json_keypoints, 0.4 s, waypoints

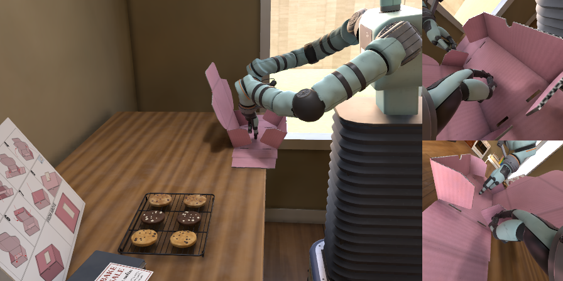R 493 -166 837, 5 14 -99, 34 93 15, 0, tips 28 66 79, 24 90 102, 4 33 53. L 471 69 825, 0 27 -96, 0 96 27, 0, tips 28 -65 80, 24 -92 102, 4 -33 54. Base. Camera 423 1488 1378, 13 -92 -37, -99 -12 -3
{"right": {"points": [486.6, -182.5, 956.0, 489.3, -175.5, 835.8, 496.1, -156.8, 838.7], "thumb": [27.7, 65.8, 79.3], "index": [24.2, 90.2, 102.5], "middle": [4.4, 33.3, 53.3]}, "left": {"points": [471.7, 36.0, 940.1, 471.3, 78.3, 827.4, 471.3, 59.1, 822.0], "thumb": [27.8, -64.9, 79.9], "index": [24.1, -92.4, 102.1], "middle": [4.4, -33.4, 53.6]}, "base": [0.0, 0.0, 0.000]}

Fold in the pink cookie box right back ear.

{"right": {"points": [500.2, -149.4, 938.7, 505.1, -137.6, 818.9, 513.3, -119.3, 822.8], "thumb": [27.8, 66.1, 79.6], "index": [25.0, 93.3, 101.6], "middle": [4.4, 33.3, 53.2]}, "left": {"points": [471.6, 33.1, 929.5, 471.2, 79.5, 818.4, 471.3, 60.5, 812.3], "thumb": [27.3, -65.4, 79.4], "index": [23.0, -97.4, 100.1], "middle": [4.4, -33.8, 53.5]}}
